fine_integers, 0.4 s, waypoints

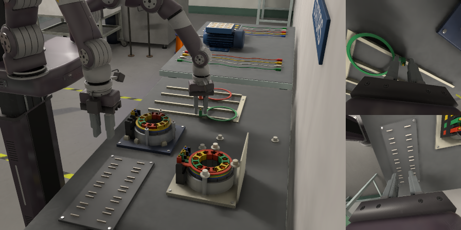R 397 -343 189, 0 0 -100, 100 0 0, 30. L 547 178 29, 0 0 -100, -94 -34 0, 26. Base. Camera 836 -1114 687, -27 85 -46, 96 30 -1
39683,-34266,18895,-22205,-22193,6,2951,54743,17778,2920,25750,-17993,79,2571,0,0,0

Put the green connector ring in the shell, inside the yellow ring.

39650,-34300,18895,-22310,-22266,-6,2951,54775,17766,2963,25753,-17996,88,671,17,14,-1
